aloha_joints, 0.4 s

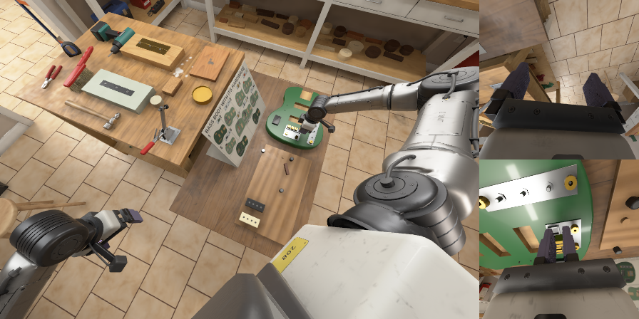R joints 28 85 -73 99 76 -47 -7, 306 -562 93, 0 0 -100, -42 91 0, 15. L joints 62 56 -67 128 77 -99 68, 400 239 315, 0 0 -100, 0 100 0, 94. Torso joints 416. Base. Camera 201 -36 808, 26 -23 -94, -66 -75 0
[1.082, 0.975, -1.169, 2.239, 1.352, -1.725, 1.192, 1.00, 0.487, 1.491, -1.273, 1.720, 1.335, -0.813, -0.130, 0.16, 0.416, 0.000, 0.000, 0.000]

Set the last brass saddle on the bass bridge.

[1.082, 0.974, -1.169, 2.239, 1.351, -1.725, 1.193, 1.00, 0.484, 1.457, -1.272, 1.652, 1.351, -0.805, -0.176, 0.00, 0.416, 0.000, 0.000, 0.000]
